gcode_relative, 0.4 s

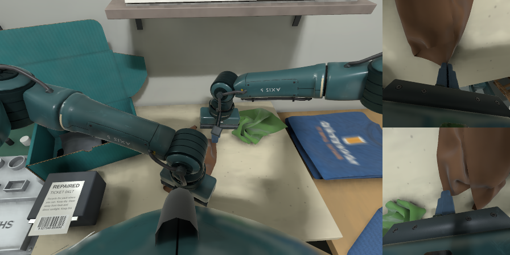R 490 -104 13, 0 3 -100, 6 100 3, 0. L 287 -6 32, 0 1 -100, -51 -86 -1, 2. Base. Head -3 48. Camera 108 -4 499, 67 -4 -74, -5 -100 0

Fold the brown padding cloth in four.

T1 G91 G1 X0.0 Y1.0 Z8.9 A-0.9 B0.1 C1.4 S30.0
T2 G91 G1 X-0.6 Y0.0 Z-0.1 A0.0 B0.0 C0.0 S2.2
